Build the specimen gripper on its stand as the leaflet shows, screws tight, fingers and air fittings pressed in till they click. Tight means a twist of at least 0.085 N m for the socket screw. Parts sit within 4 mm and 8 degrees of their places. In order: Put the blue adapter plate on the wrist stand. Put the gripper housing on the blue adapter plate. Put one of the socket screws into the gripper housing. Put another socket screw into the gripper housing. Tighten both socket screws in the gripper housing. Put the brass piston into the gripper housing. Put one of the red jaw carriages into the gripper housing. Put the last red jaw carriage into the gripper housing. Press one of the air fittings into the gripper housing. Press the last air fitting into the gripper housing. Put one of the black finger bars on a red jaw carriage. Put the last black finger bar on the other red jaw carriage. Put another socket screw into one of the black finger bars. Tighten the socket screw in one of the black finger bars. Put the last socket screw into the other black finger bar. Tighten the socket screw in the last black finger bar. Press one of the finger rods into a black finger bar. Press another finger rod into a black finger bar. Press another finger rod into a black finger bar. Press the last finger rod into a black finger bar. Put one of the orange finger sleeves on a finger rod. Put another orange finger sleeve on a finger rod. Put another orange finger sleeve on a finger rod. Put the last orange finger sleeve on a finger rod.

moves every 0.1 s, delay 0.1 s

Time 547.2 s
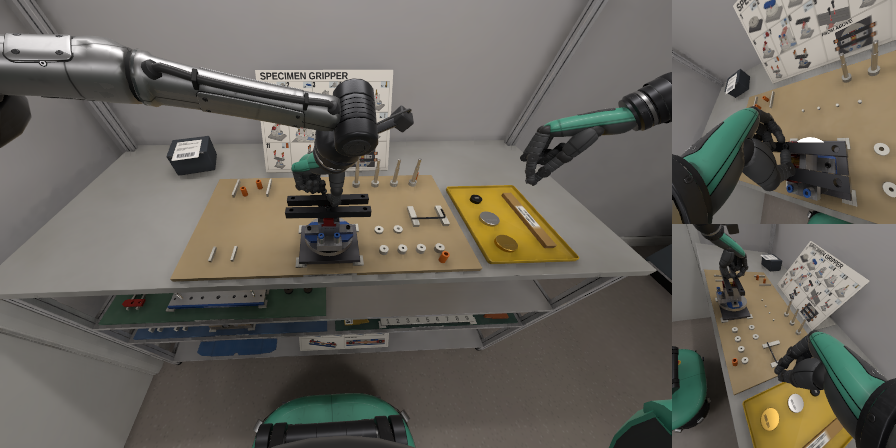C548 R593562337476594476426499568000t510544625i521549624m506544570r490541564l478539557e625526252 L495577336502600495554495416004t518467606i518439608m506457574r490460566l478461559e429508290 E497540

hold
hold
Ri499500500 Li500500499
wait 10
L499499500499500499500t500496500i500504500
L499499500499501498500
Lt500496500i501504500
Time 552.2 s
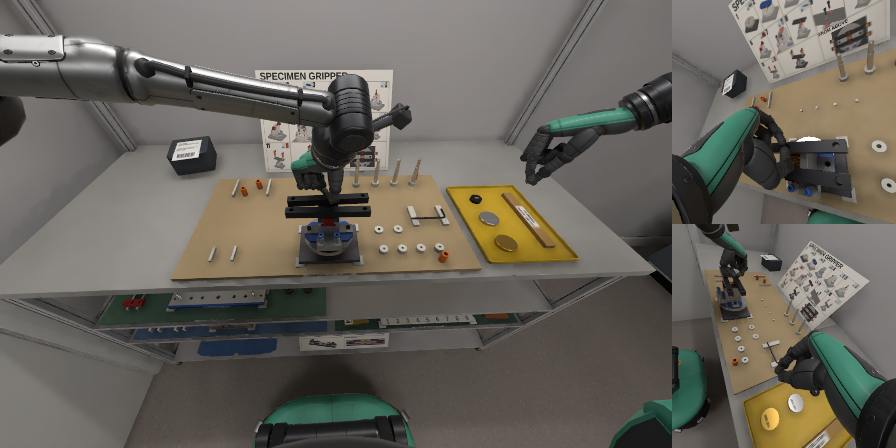C548 R593562337476594476426498568000t510544625i521549624m506544571r490541564l478539557e625526252 L495577337503600493549493413000t518463606i519444608m506455562r490458556l478458551e427509290 E497540

hold
hold
hold
L501501500500510500500e493498497
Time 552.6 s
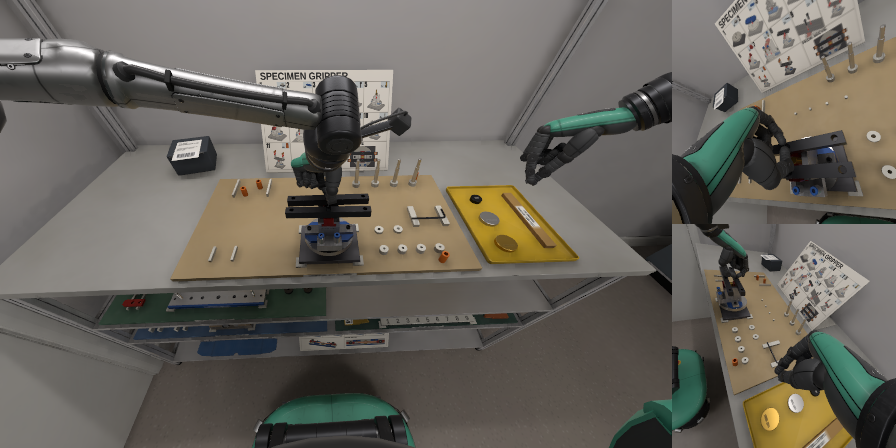C548 R593562337476594476426499568000t510544625i521549624m506544571r490541564l478539557e625526252 L495577337503600493538493408000t518463606i519444608m506455562r490458556l478458551e424509289 E497540

L501501501499518500500
L501501500499513500500
L501501500500505500500
hold
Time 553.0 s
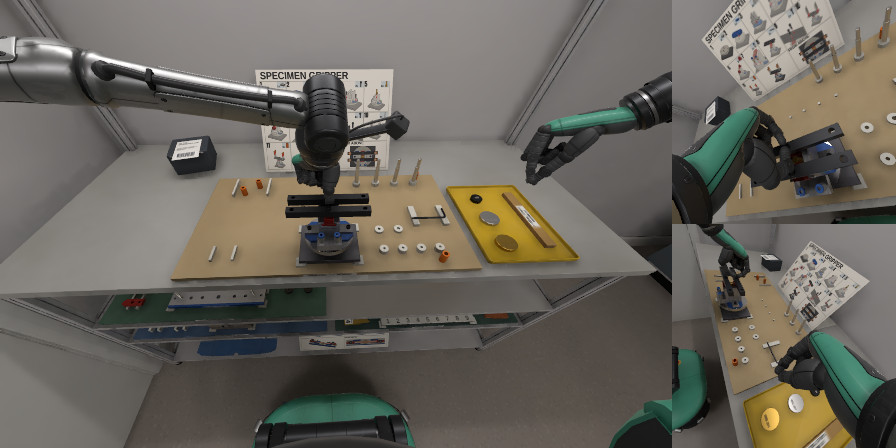C548 R593562337476594476426499568000t510544625i521549624m506544571r490541564l478539557e625526252 L495576337502600493523492403000t519463606i519444608m506455562r490458556l478458551e421509288 E497540

hold
hold
Lt502478485i505522481r500499500
hold
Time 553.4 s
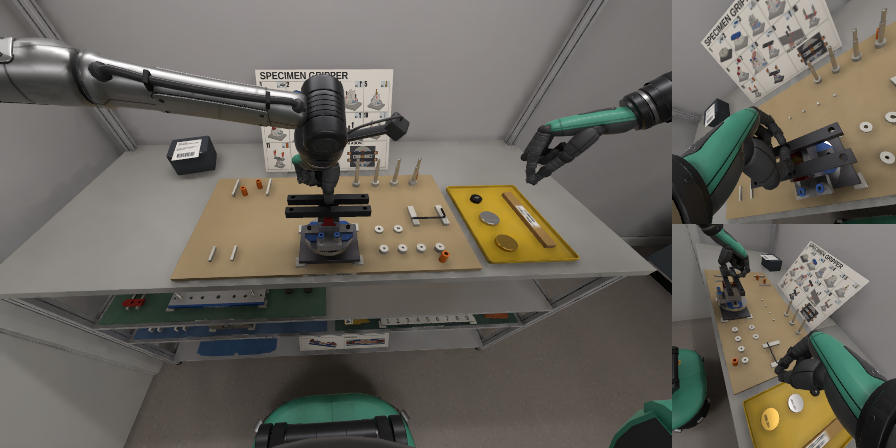C548 R593562337476594476426499568000t510544625i521549624m506544571r490541564l478539557e625526252 L495576337501600493522493403000t518463606i519444608m506455562r490458556l478458551e421509288 E497540

L501501500500507500500
L501501500500516500500
L501501500499515500500
hold
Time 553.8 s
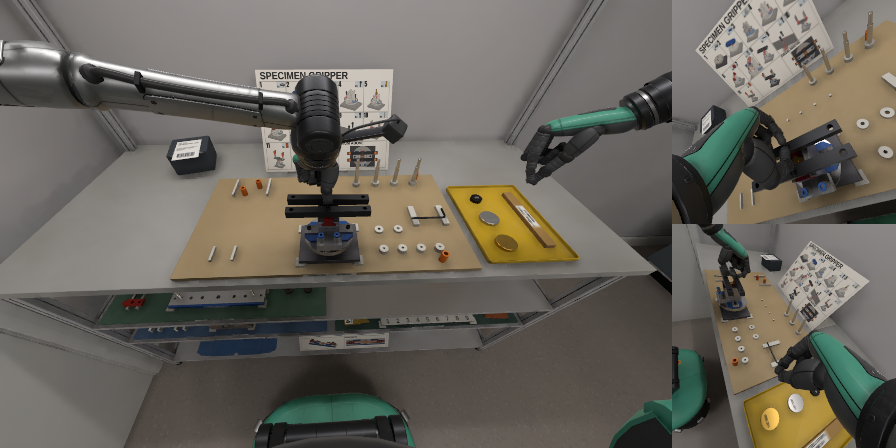C548 R593562337476594476426498568000t510544625i521549624m506544571r490541564l478539557e625526252 L495576337501600493511493401000t518463606i519444608m506455562r490457556l478458551e418509287 E497540

L501501500500502500500
hold
hold
hold
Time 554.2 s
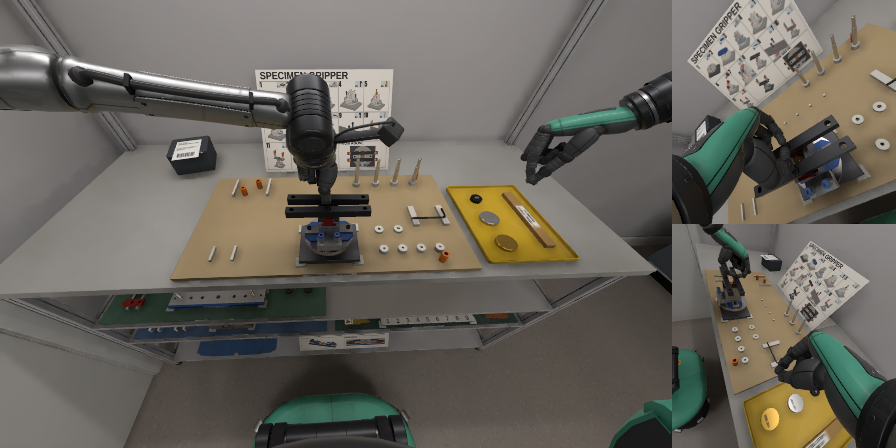C548 R593562337476594476426499568000t510544625i521549624m506544571r490541564l478539557e625526252 L495576337500600493504493400000t518463606i519444608m506455562r490457556l478458551e417510287 E497540

hold
L501501500500510500500
L502501500500518500500e490502496
L501501500499513500500
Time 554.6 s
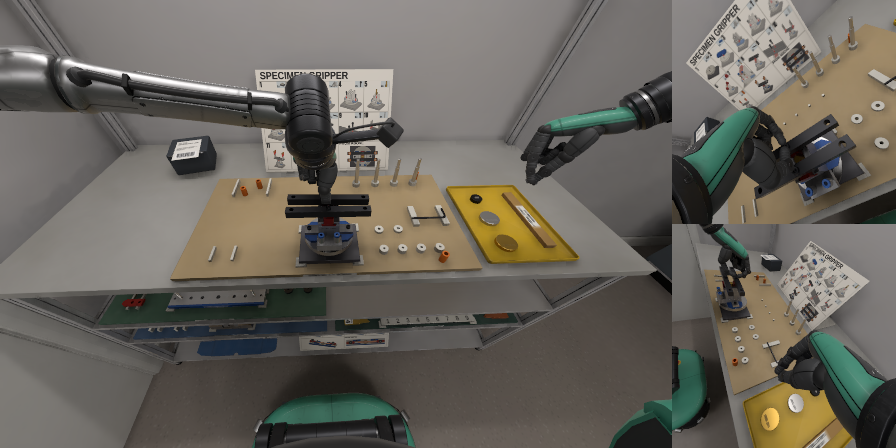C548 R593562337476594476426499568000t510544625i521549624m506544571r490541564l478539557e625526252 L495576337500600493499493400000t518463606i519444608m506455562r490457556l478458551e416510286 E497540

L501501499499505500500
hold
hold
hold
